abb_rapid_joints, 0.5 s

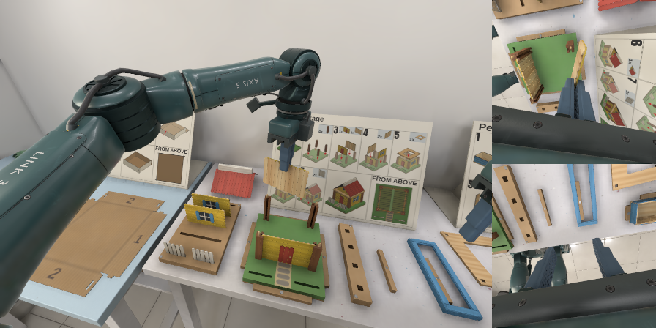R joints 137 62 -125 110 -68 91 39, 405 -312 200, 0 0 -100, 4 -100 0, 55. L joints 106 7 -92 62 -77 98 123, 534 17 205, 0 0 -100, 92 -38 0, 3. Torso joints 293. Base. Camera 117 19 462, 83 18 -53, 22 -98 0
T_ROB_R: MoveAbsJ [137.2,62.0,-125.4,109.7,-68.3,90.7,39.1], vmax, fine, tool0;
T_ROB_R: g_MoveTo 54.5;
T_ROB_L: MoveAbsJ [105.5,7.3,-91.8,61.8,-76.5,97.7,122.7], vmax, fine, tool0;
T_ROB_L: g_MoveTo 2.8;
Set_torso [292.6];
Set_base [0.0,0.0,0.0];

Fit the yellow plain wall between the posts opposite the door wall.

T_ROB_L: MoveAbsJ [104.6,4.2,-93.4,61.1,-76.1,95.0,145.9], vmax, fine, tool0;
T_ROB_L: g_MoveTo 0.0;
Set_base [-0.1,0.2,0.0];
